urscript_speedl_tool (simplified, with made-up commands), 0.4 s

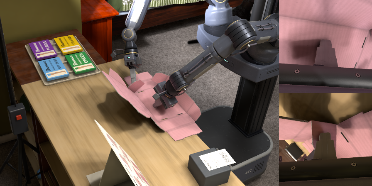R 20 1098 1518, 13 70 -70, 24 66 71, 0. L 123 1139 1405, -36 87 34, -50 -49 71, 0. Base. Camera 1870, 3 61 79, 100 -4 0

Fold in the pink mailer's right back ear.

right: speedl(in_tool([-0.028, -0.055, 0.126, -0.25, 0.20, -0.04]), a=5)
right: rq_move(255)
left: speedl(in_tool([0.000, -0.001, 0.000, 0.00, 0.00, 0.00]), a=5)
left: rq_move(254)
set_base([0.000, 0.000, 0.000])
